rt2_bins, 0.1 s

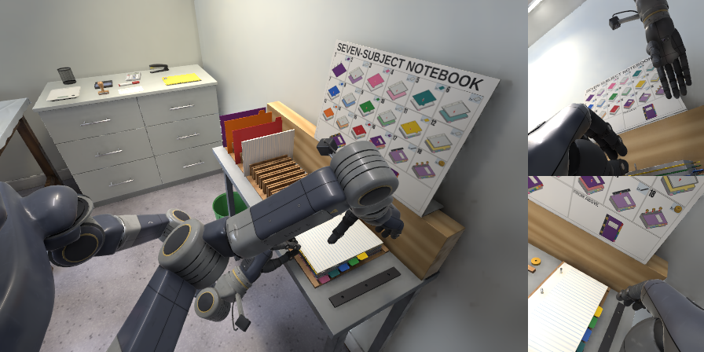R 612 -83 180, -9 20 -97, 99 -4 -10, 96, tips 15 -12 123, 21 106 124, 4 106 125, -13 107 122, -28 104 102. L 538 18 55, 98 -8 -17, -18 -25 -95, 3, tips 13 -35 126, 21 -52 125, 4 -54 126, -13 -54 123, -28 -51 110. Base. Camera 277 -321 594, 37 71 -60, 88 -47 -1

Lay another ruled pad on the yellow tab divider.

0 128 128 128 128 128 128 0 128 128 128 128 128 128 128 128 128 128 128 128 128 128 128 125 147 130 118 126 130 220 128 128 128 128 126 128 128 127 128 128 126 127 128 125 128 128 128 128
